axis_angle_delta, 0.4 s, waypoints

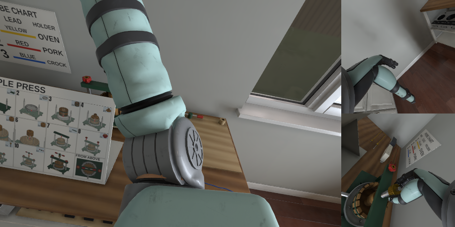R 341 -655 1048, 0 0 -100, 94 -34 0, 26, tips 13 19 105, 18 59 106, 3 57 106. L 395 396 1073, 0 0 -100, -100 0 0, 81, tips 13 10 103, 18 -89 104, 3 -89 105. Base. Head -85 38. Camera 86 -87 1344, -3 -78 -62, -98 -9 17

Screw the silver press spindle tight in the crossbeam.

right position: 0.0 0.0 0.1; rotation: 0.01 0.00 -1.00 11.3; gripper: 0.9; thumb: 0.1 1.5 -0.4; index: 0.0 -1.1 -0.3; middle: 0.0 -0.6 -0.2
left position: 0.0 0.0 0.0; rotation: -0.11 -0.99 0.02 0.1
base: 0.0 0.0 0.0
head: 0.1 0.0
